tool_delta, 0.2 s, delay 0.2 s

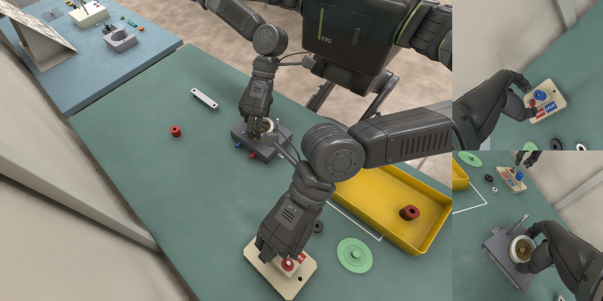R 33 534 435, 0 100 0, -44 0 -90, 67, tips 15 5 125, 24 87 125, 6 86 125, -10 40 63, -21 39 57. L 44 499 109, 8 99 -9, 73 0 68, 43, tips 15 -17 124, 23 -75 125, 6 -76 126, -10 -40 63, -22 -40 57. Base. Camera 606, -11 83 55, 99 13 0

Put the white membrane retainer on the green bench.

R493499415500500500485t500518499i499490500m500489499r500501496l500501497 L561559446501503509499t499500500i500500500m500500500r500500502l500500502 B500500500
